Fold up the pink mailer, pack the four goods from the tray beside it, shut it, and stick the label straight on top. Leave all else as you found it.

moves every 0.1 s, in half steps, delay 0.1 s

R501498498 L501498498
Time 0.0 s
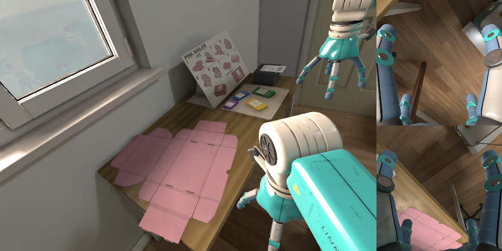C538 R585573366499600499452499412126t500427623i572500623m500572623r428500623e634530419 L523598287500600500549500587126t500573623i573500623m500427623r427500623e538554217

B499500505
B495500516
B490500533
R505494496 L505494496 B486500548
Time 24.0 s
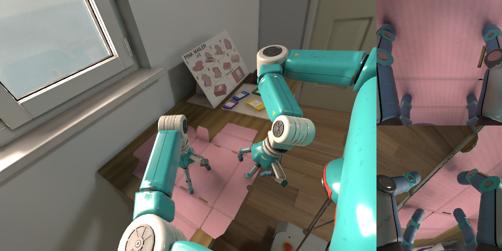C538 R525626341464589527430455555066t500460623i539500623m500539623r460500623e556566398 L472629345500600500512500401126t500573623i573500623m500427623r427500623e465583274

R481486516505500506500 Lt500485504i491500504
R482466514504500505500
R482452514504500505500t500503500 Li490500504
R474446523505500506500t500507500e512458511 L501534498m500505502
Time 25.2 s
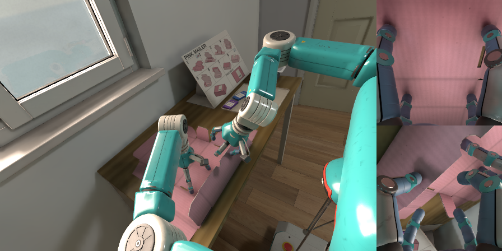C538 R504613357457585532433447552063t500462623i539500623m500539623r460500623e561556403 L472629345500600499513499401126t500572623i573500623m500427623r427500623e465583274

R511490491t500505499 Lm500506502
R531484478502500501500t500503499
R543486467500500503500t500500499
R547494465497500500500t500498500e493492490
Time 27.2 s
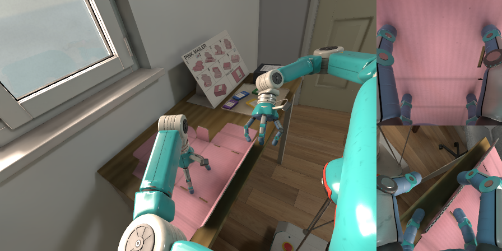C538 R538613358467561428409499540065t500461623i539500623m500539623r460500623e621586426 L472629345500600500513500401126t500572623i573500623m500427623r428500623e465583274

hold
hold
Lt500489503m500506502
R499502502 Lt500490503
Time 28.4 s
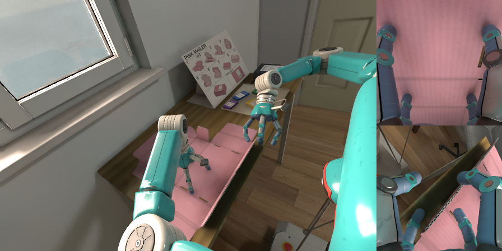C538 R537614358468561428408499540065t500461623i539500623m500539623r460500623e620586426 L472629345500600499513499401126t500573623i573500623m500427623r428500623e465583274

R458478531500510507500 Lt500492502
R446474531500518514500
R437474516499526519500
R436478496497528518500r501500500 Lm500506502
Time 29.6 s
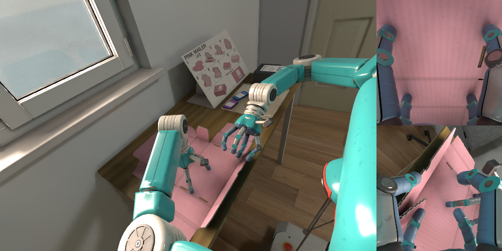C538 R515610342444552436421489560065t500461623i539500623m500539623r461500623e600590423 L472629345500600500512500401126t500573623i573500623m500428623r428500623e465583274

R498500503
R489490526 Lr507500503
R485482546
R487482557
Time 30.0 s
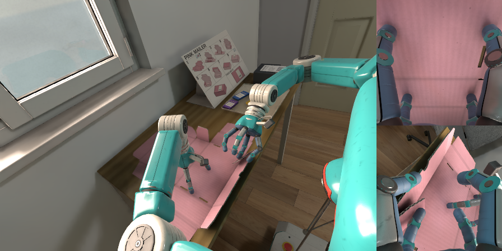C538 R514609347444552436421490560065t500461623i539500623m500539623r462500623e602588424 L472629345500600500512500401126t500573623i573500623m500428623r427500623e465583274

R495484558r499500500 Lm500505503
R505488552
R513494544502500501500
R518498537503500502500r499500500
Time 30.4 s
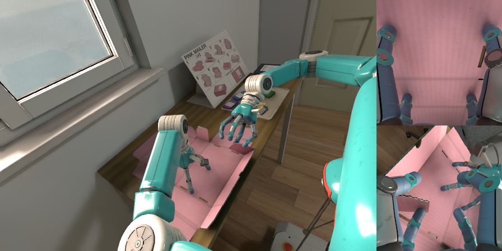C538 R514606357444552436421489560065t500461623i539500623m500539623r461500623e607586425 L472629345500600500512500401126t500573623i573500623m500427624r427500623e465583274

R521498529503500502500 Lt500492503
R518500520502500504500 Lm500505501
R507500510
hold
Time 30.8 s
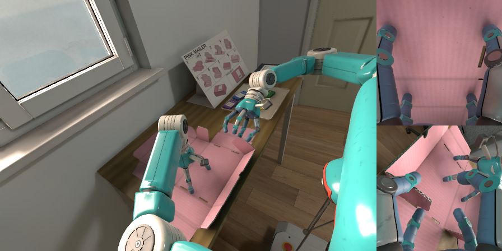C538 R519606362443552437421486560065t500461623i539500623m500539623r461500623e614586426 L472629345500600500512500401126t500573623i573500623m500427624r427500624e465583274

R497500500
Lr507500502
R498498499503498500500t500493500i507500500m500507500r493500500 L500528497t500490501i490500501m500509500r509500500
R497496498510492500500t500485500i515500500m500515500r485500500 L501514496t500487500i487500500m500513500r513500500
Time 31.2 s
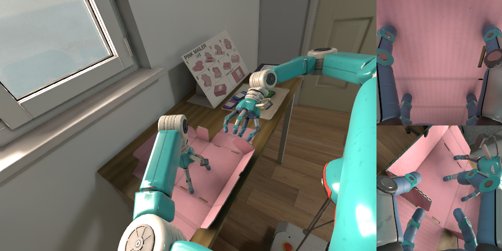C538 R519606362443552437421486560065t500461623i539500623m500539623r460500623e615586426 L472629345500600500512500401126t500573623i573500623m500428623r427500623e465583274

R495492497520484499500t500478500i522500500m500522500r478500500 L501488496
R496488495530476502500t500481500i521500500m500521500r479500500 L501454496t500493501i486500501m500515501r514500501
R499482492540468502500t500488499 L506424485507500497500t500507500i487500500m500513500r513500500
R498480489549462500500t500493499e435450495 L515416452517500490500i488500500m500513500r512500500
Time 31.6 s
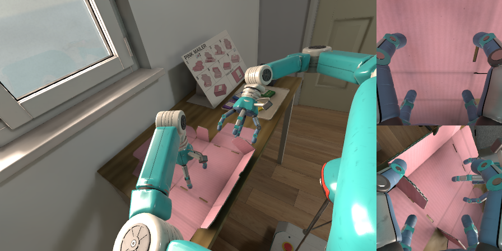C538 R518605362451563440414475544111t500438624i562500624m500562624r438500624e610582426 L472622344500600500512500401107t500563623i559500623m500442623r441500623e464581273

R489482485553458498500t500496500e422442489 L522424420527500480500i488500500m500513500r512500500
R478484482556460493500t500498500 L526438401531500473500i488500500m500513500r512500500
R465488480556466486500t500500501 L534450397530494468500t500491501i495500500m500505500r505500500
R441496475557476475500t500501500 L540464399525482459500t500477501i481500497m500518497r519500497
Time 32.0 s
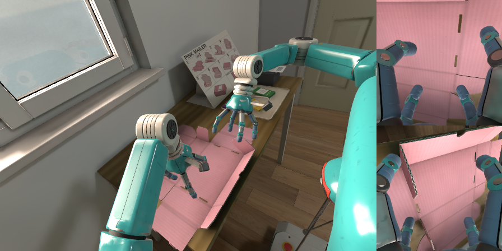C538 R515602359469586459405468504119t500433623i566500623m500566624r434500624e593570423 L477607327516597520515518403100t500570623i545500623m500457623r455500623e458580254

R421510473555486468500 L542478410515470452500t500491500i496500500m500503500r504500500
R414528473552494465500 L545490424505464447500t500490499
R429546479541500470500 L546498435499462446500t500488499
R462566488522500483500 L543504440499462446500t500486499
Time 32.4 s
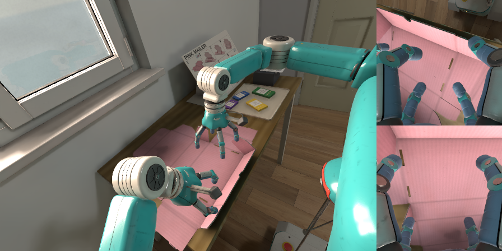C538 R498607354495600494401494486118t500434623i566500623m500566623r434500624e562559404 L487603309541583536543517412078t500553624i538500623m500462623r462500623e458587227

R490578497508500496500 L537520448500468451500t500495499i493500499m500506499r507500499
R502576501 L523548465504482463500t500488498i479500495m500521495r522500495
R501562498 L508564479509494474500t500499500i501500500m500499500r499500500
R501544498e500520500 L501556488509502484500t500498500m500493501
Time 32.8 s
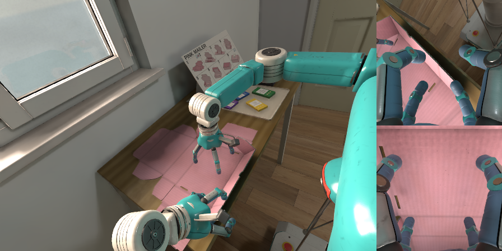C538 R496623354500600500401500486119t500434623i566500623m500566623r434500624e554565396 L494610300558566547563501422054t500539622i528500621m500472621r472500621e466596208

R502530501 L499536494505504493500i512500502
R501524498 L501516498m500494501
R501526498 L500504500500500500500
R501526498
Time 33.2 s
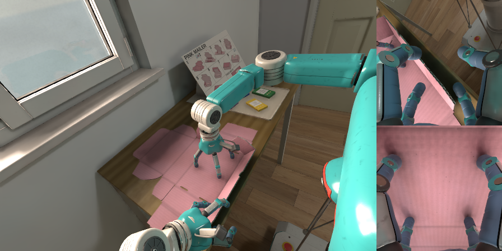C538 R495627354499600500401499486119t500434623i566500623m500566623r434500623e555568396 L494616299562562548562500421065t500540623i539500623m500461623r461500623e471602204

Lr499500500
hold
Rm500501500
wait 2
L496498502
Rt500501501
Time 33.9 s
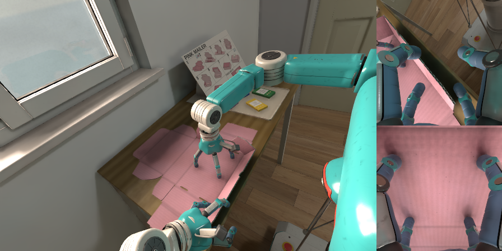C538 R495627354499600500401499486119t500434623i566500623m500566623r434500623e555569396 L494617299562562549562500421066t500540623i539500623m500461623r461500623e471602204

hold
hold
R501530498 L489492509500498500500
R503532500m500501499 L474484519503496500500
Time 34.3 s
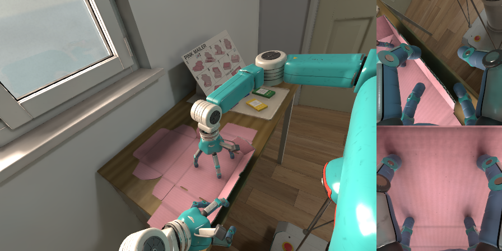C538 R495627354499600500401499486119t500433623i566500623m500566623r434500623e554568396 L494616299562562549562500421066t500540623i539500623m500461623r461500623e471602204

Rm500502499 L466472527509490501500
Rt500502500 L464462536513482502500
L475460546518474503500
Rr501500500 L489466556520472502500
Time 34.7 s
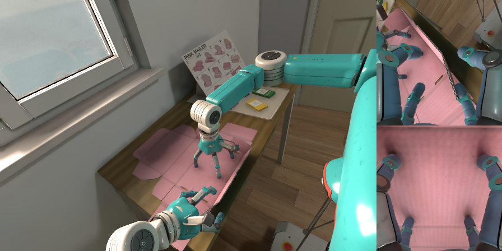C538 R495627354499600500401499486120t500433623i566500623m500566623r433500623e554569396 L486609308554557562572508431066t500540623i539500623m500461623r458500623e469602207

Rm500501500 L511478560513480499500
Ri499500502m500500501 L529490560503488495500r503500500
L543502553r504500500
Rt500503501m500499501 L553514540500500497500
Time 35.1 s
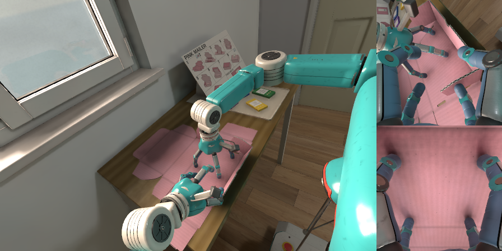C538 R495627354499600499401499486120t500433623i566500623m500567623r433500622e554569396 L490606319547553570579510439066t500540623i539500623m500461623r459500623e468603213

L557524523500500497500
L557528513
L547526504
Rr502500501 L530520496
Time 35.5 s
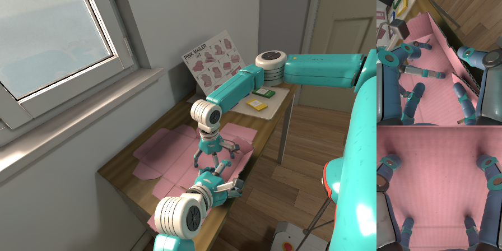C538 R495627354499600499401499486120t500433623i566500623m500567623r433500622e555569396 L503611324548553570579510439066t500540623i539500623m500461623r462500623e468608219

L502504497
Rt500504501 L476486503
Rm500499500r502500502 L451472500r499500500
Ri499500500 L440468492r498500500
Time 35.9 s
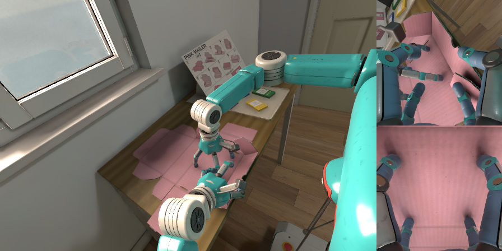C538 R495627354499600499401499486120t500433623i566500624m500567623r433500622e555569396 L502611324548553570579510439066t500540623i539500623m500461623r463500623e468608219

L441474483
Rm500499500 L451482475502500501500
Rt500504502 L460490467502500504500
L464498467502500504500
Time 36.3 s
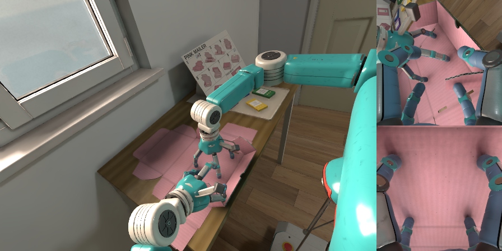C538 R495627354499600500401499486119t500434623i566500623m500566623r433500623e554569396 L490606319548553570579511439066t500540623i539500623m500461623r461500623e467604215

L450502484496500502500
R503532500r503500501 L429506503488500499500
Rt500504501 L407508520482500497500
Ri499500502 L390510530477498498500
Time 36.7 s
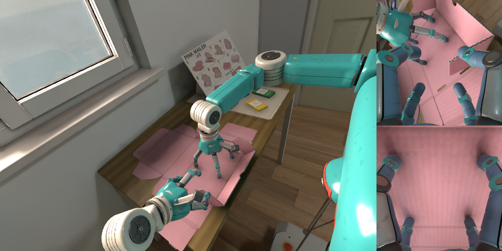C538 R495627354500600500401500486119t500434624i566500623m500566623r433500623e554569396 L477607316547557568578508439066t500540623i539500623m500461623r461500623e467601213

L382512539474498506500
L384518543472498512500
L397526542476498513500
L416536539485498511500
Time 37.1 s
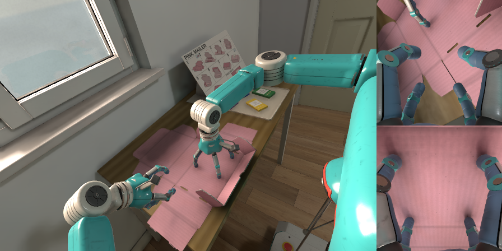C538 R495627354499600499401499486119t500434624i566500624m500566623r433500623e554569396 L450612325543572554579500438066t500540623i539500623m500461623r461500623e459592234

L450546526499498502500
Rt500504500m500500501 L482548512513498492500
Rm500501500 L498538503514500490500
Ri499500500m500501500 L499526502509500494500
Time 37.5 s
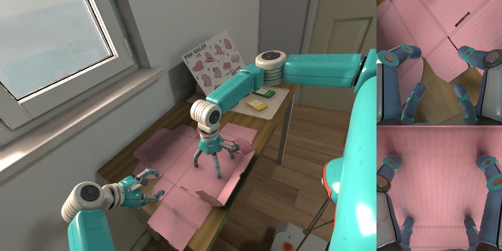C538 R495627354499600499401499486118t500434623i566500624m500566623r433500623e554569396 L444620329544569557579500439066t500540623i539500623m500461623r461500623e460595240

Rm500500499 L499512502
Rm500499500r504500501
hold
Rt500503501 Lr498500500
hold
Lr497500501
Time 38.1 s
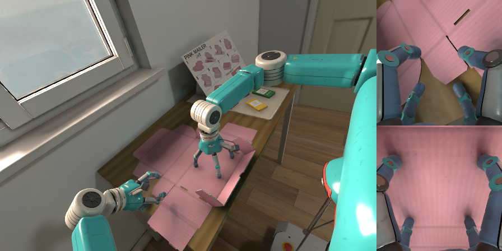C538 R495627354499600499401499486119t500434623i566500623m500566623r433500623e554569396 L444622329545567559579501439066t500540623i539500623m500461623r462500623e461598239

L500502503502500497500
Ri499500502 L504500508505500493500
L508498513507500493500r497500501
Rt500502502 L510498514510500493500
Rr505500502 L506494509510500493500r497500500
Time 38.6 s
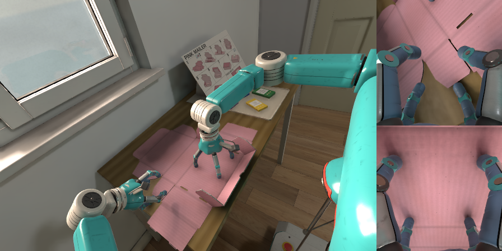C538 R495627354499600499401499486118t500434623i566500623m500566623r433500623e554569396 L445622330547563561579500439066t500540623i539500623m500461623r460500623e461599240

R503534500i499500501 L506494509507500493500
Rm500499501 L504490508506500495500r502500500
R503534500 L503484507506500495500
Rt500502500i499500500 L504476508506500495500r507500500
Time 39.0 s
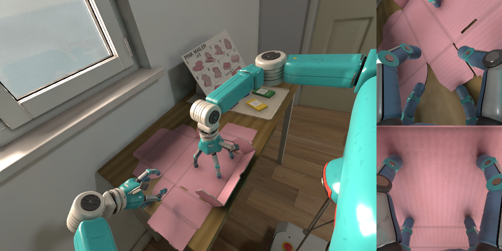C538 R495627354500600499401500486118t500435624i566500624m500566623r433500623e554569396 L446620331549559564579500439066t500540623i539500623m500461623r454500623e462600240

Rt500501500 L506470509506500495500r509500500
L510468514506500495500r512500500
L515466520506502495500r513500500
Rt500501500 L517470522506502495500r515500500
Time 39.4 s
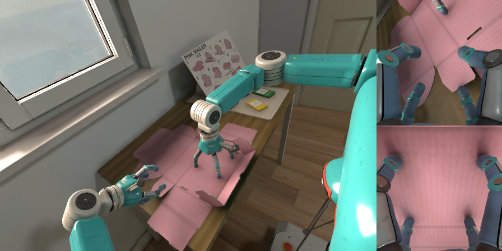C538 R495627354499600499401499486118t500434623i566500623m500566623r433500623e554569396 L446615332550557566579500439066t500540623i539500623m500461623r452500623e461599240

Rr505500501 L513486519r516500500
Lr511500500
Lr504500501
Ri498500501 Lr498500502
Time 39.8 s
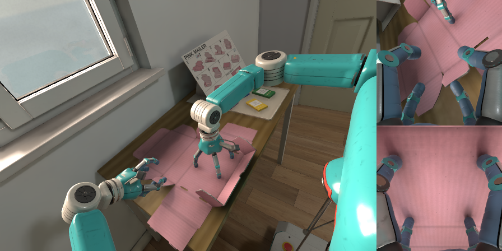C538 R495627354499600499401499486119t500434623i566500623m500566623r433500623e554569396 L448610334551555566579500439066t500540623i539500623m500461623r470500621e461598241

L502502504r494500502
Rr506500502 Lr491500502
Rt500501501 L508498513502500497500r488500503
L519490526503500495500r487500503
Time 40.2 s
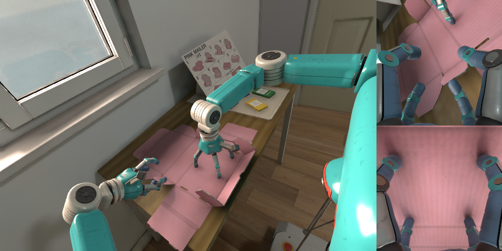C538 R495627354499600499401499486119t500434623i566500623m500566623r433500623e554569396 L448610334551554567579500439066t500540623i539500623m500461623r472500621e461598241

L531488542r485500503
L541496556r482500503
Rr506500501 L543510560501500498500r479500503e504508532
L543524557r476500503
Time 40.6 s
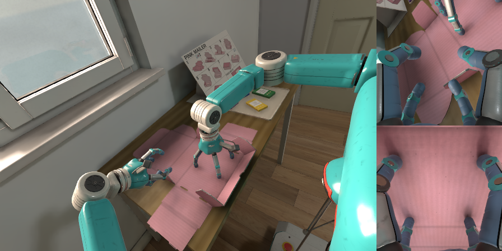C538 R495627354499600499401499486119t500434623i566500623m500566623r434500623e554569396 L454607342552552568579500439066t500540623i539500623m500461623r472500621e461598246

L539524552r489500500
Rt500500501 L532536545r496500499
L523544533r501500499
L514542522r504500500
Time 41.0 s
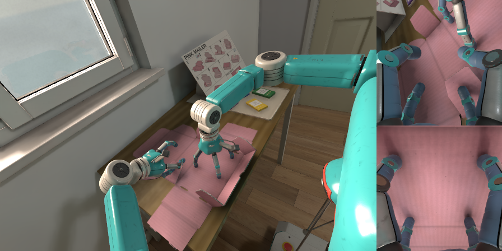C538 R495627354499600499401499486119t500434623i566500623m500566623r434500623e554569396 L463613353552552568579500439066t500540623i539500623m500461623r450500624e464601252

L503516507r504500500
Rt500501500i497500501 L491484491r501500500
Rr504500501 L480462476
L469452464r501500500
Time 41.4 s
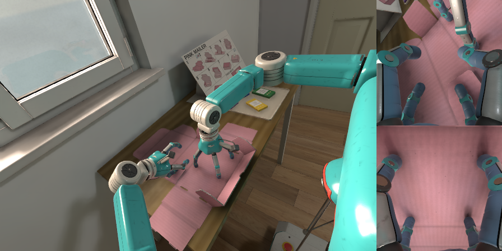C538 R495627354499600500401499486118t500434624i567500623m500566623r435500623e554569396 L464617354552552568579500439066t500540623i539500623m500461623r457500623e465603254

Rm500501500r503500501 L466462458r502500500
L464476457
L467490460r502500500
L472500468
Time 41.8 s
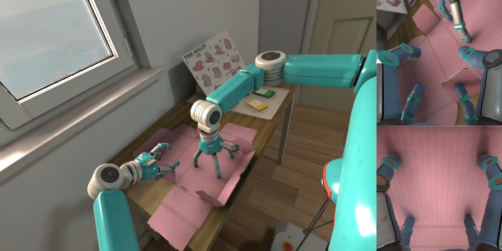C538 R495627354499600500401499486119t500434623i567500623m500566623r435500623e554569396 L457609346552552568579500439066t500540623i539500623m500461623r459500623e462599248

Rr502500501 L479502478
Rr502500502 L490502490
Ri496500502
hold
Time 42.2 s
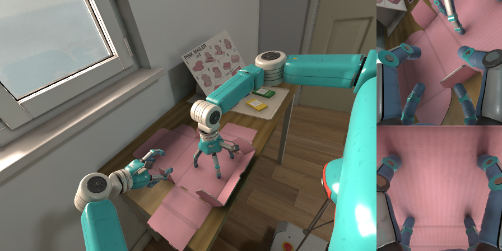C538 R495627354499600500401499486119t500434623i567500623m500566623r435500623e554569396 L453609340552551568579500439066t500540623i539500623m500461623r460500623e461599245

Rm500501500r501500501
hold
hold
Rm500499500 L499502502
hold
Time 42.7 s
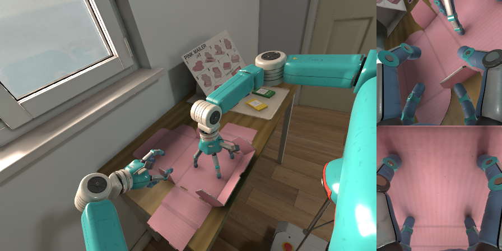C538 R495627353499600500401499486120t500434623i566500623m500567623r435500624e554569396 L453609340552551568579500439066t500540623i539500623m500461623r460500623e461599245

Rr501500500 L499502502
Rr500500501
Rt500502500r500500501
Rr500500501 L496500502t500504500i505500500m500495500r496500500
Rr499500500 L484498508506500495500t500513500i513500500m500486500r487500500
R503534502 L467498518513500489500t500521500i521500500m500479500r480500500
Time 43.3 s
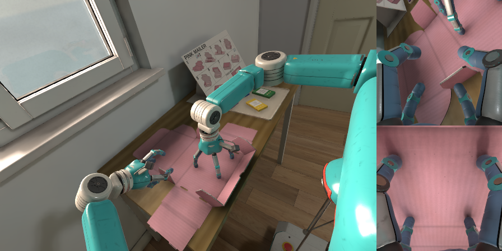C538 R495627353499600500401499486118t500434623i566500623m500566623r434500624e554569396 L453609341552551568579500439067t500541623i540500623m500460623r459500623e461599245

L452502530520500485500t500516500i519500500m500481500r481500500
Rt500501501 L451508538524500483500t500511500
L475510539518500486500
L502506536509500491500
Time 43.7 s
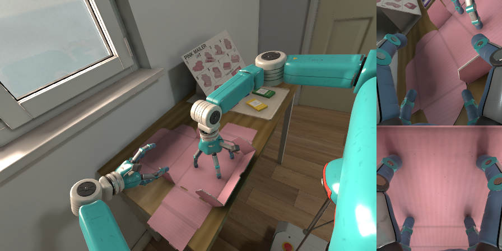C538 R495627353499600499401499486118t500434623i566500623m500566623r434500623e554569396 L444609348558534574579500439110t500561623i562500623m500438624r438500624e464599258

L516502529505500496500
Rr499500500 L520500519
L522500503
L523498492e499516470
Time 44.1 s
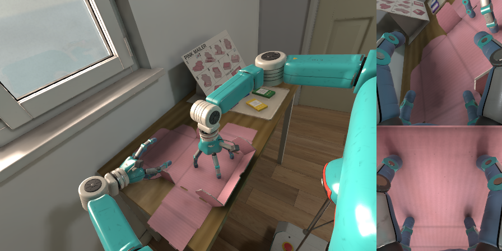C538 R495627353499600499401499486118t500434623i566500623m500566623r434500623e554569396 L447610353559529575579500438112t500563623i562500623m500438623r437500623e465600260

L520488485
L520476485
Rr499500500 L529468479504502505500
Ri498500501 L541466473507506510500
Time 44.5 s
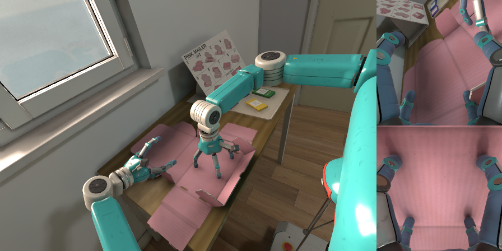C538 R495627353499600499401499486118t500434623i566500623m500566623r434500623e554569396 L452607350558530576579502439112t500563623i562500623m500438623r437500623e465602254

L550470464513508516500
Rt500501500 L553480459516510519500
Rt500500499 L555490458517510522500r499500499
L556500456518510523500r498500499
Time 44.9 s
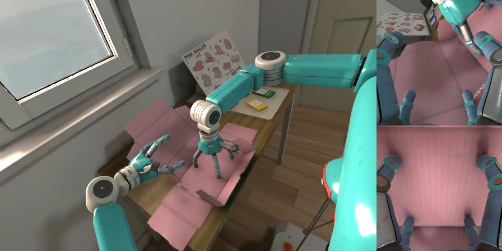C538 R495627353499600499401499486118t500434623i566500623m500566623r434500623e554569396 L461600344558529576574519436112t500563623i562500623m500438623r439500624e465606244

L553512457520512524500
Rt500500501 L549520459518512523500r495500499
Rr498500500 L542524466513510519500e519524457
L530524475511506515500r493500499e516520464
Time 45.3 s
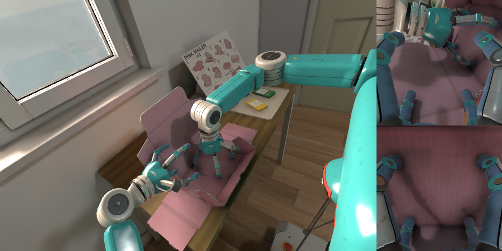C538 R495627353499600499401499486119t500434623i566500623m500566623r434500623e554569396 L473600334558529576563543435112t500563623i562500623m500438623r441500624e468613233

L515518486505504506500r493500498
L503512495r492500498
hold
Lr490500498
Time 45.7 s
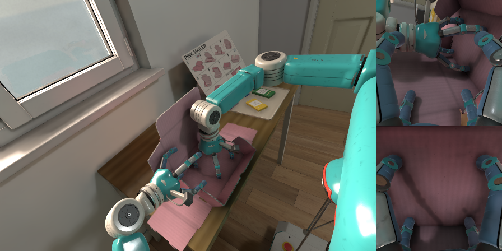C538 R495627353499600499401499486119t500434623i566500623m500566623r434500623e554569396 L477602331558529576557552436112t500563623i562500623m500438623r441500624e470615229

L499510502r489500497
R503530502t500504500i495500501m500496500r504500500 Lr488500497
R503516502t500505500m500495500r505500500
R503496502i494500500m500494500r506500500 Lr487500496
R504468501500500500500m500493501r507500501 Lr486500496
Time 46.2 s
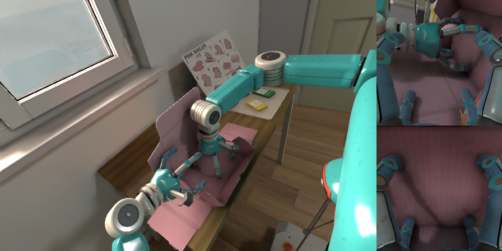C538 R495627353500600499401500486116t500436623i566500623m500565622r435500622e554569396 L477602331558529576557552436112t500563623i562500623m500438623r442500624e470615229

R506440502494500505500t500503500i494500500m500493500r507500500 Lr485500496
R514430508480500518500i495500500m500495500r505500500 Lr484500495
R525432513462500529500t500502501i492500501m500492501r508500501e575494581 Lr483500495
R532438518451500538500t500515501i475500500m500476500r524500500
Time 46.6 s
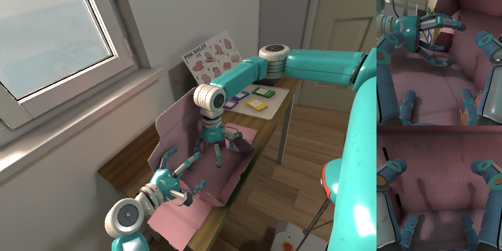C538 R498613355487598484402485488103t500440623i557500623m500556623r444500623e563565406 L477602331559529576557552436112t500563623i562500623m500438623r441500624e470615229

R534442517448500542500t500503500i499500500m500500501r499500500 Lr482500494
R539450511449496544500t500507500i493500500m500493500r506500500
R542462503451492548500t500495499i511500499m500511499r488500499 Lr481500494
R544474497454490551500m500508499 Lr481500494
